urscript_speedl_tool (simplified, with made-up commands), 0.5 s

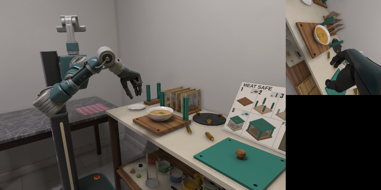R -50 201 830, 31 94 -17, 53 -2 85, 42, tips 15 18 125, 24 75 125, 6 75 126, -10 40 66, -21 39 59. Base. Camera 476, -1 24 97, 100 5 0

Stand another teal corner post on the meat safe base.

speedl(in_tool([0.077, 0.222, -0.023, 0.03, 0.09, 0.12]), a=5)
rq_move(144)
set_thumb([0.000, 0.000, 0.000])
set_index([0.000, 0.000, 0.000])
set_middle([0.000, 0.000, 0.000])
set_ring([0.000, 0.000, 0.000])
set_little([0.000, 0.000, 0.000])
set_base([0.000, 0.000, 0.000])
